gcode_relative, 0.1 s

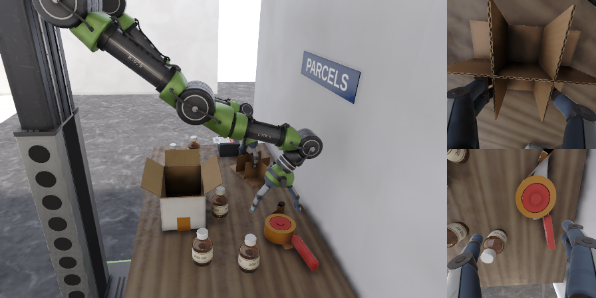R 623 -274 162, 0 0 -100, 100 0 0, 126, tips 0 -75 146, 12 74 147, -12 74 147. L 641 212 70, 0 0 -100, 37 -93 0, 71, tips 0 45 145, 12 -43 147, -12 -43 147. Base. Camera 340 -1038 744, 13 89 -43, 99 -13 3

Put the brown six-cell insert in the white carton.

T2 G91 G1 X0.3 Y-0.4 Z12.3 A0.0 B0.0 C0.0 S55.5
